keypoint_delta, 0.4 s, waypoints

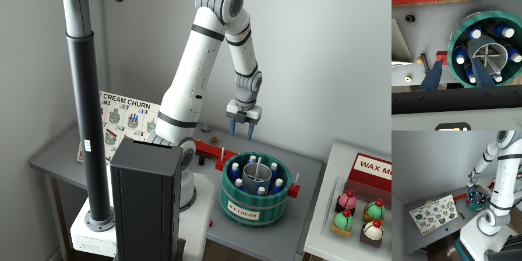R 210 847 1136, 1 100 0, 92 -1 -39, 52. Base. Camera 1852, 4 59 80, 100 -6 0

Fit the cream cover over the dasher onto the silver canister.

R401530611500499501500500503 B500500500
